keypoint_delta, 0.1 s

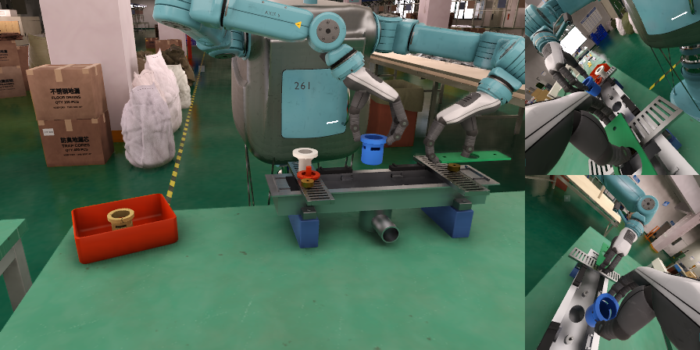R 222 226 791, 0 100 0, 98 0 -21, 46, tips 15 15 124, 21 77 126, 5 76 125. L 390 279 818, -2 100 0, 99 2 10, 52, tips 15 -13 124, 21 -79 125, 5 -80 125. Base. Camera 438, 0 36 93, 100 1 0

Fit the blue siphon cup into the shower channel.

R519527510516500491488500509t501514498i499491499m499495499 L500499500485500498514501502t502478497i499512499m499507499
